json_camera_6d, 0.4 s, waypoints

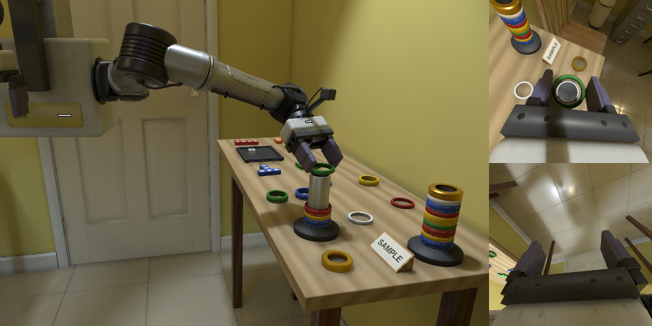R -468 -100 693, -1 95 31, -100 0 -3, 94. L 161 -4 774, 36 77 -52, -89 13 -43, 56. Base. Camera 394, 1 -95 -31
{"right": {"position": [-0.468, -0.100, 0.693], "rotation": [0.025, 0.306, -0.952, -1.000, 0.002, -0.026], "gripper": 0.094}, "left": {"position": [0.161, -0.004, 0.774], "rotation": [0.263, -0.620, -0.739, -0.895, 0.130, -0.427], "gripper": 0.056}, "base": [0.000, 0.000, 0.000]}

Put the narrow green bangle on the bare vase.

{"right": {"position": [-0.468, -0.100, 0.693], "rotation": [0.025, 0.306, -0.952, -1.000, 0.002, -0.026], "gripper": 0.094}, "left": {"position": [0.161, 0.027, 0.784], "rotation": [0.256, -0.632, -0.731, -0.895, 0.132, -0.427], "gripper": 0.050}, "base": [0.000, 0.000, 0.000]}
